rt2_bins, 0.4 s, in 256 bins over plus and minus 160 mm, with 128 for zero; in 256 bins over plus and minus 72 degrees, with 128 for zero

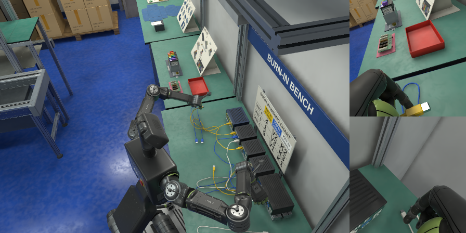R 425 -402 170, 16 0 -99, -1 -100 0, 12, tips 15 28 124, 15 66 126, 6 43 74, -10 40 66, -21 39 60. L 595 398 126, 30 -4 -95, -15 -99 -1, 1, tips 15 -36 123, 16 -59 125, 7 -45 63, -10 -43 56, -21 -41 51. Base. Camera -219 -824 1498, 31 64 -70, 86 -51 -8

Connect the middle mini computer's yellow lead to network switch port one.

0 129 127 127 128 128 128 225 128 128 128 128 128 128 128 128 128 128 128 128 128 128 128 128 127 128 128 128 128 255 128 128 128 128 128 128 128 128 128 128 128 128 128 128 128 132 126 113
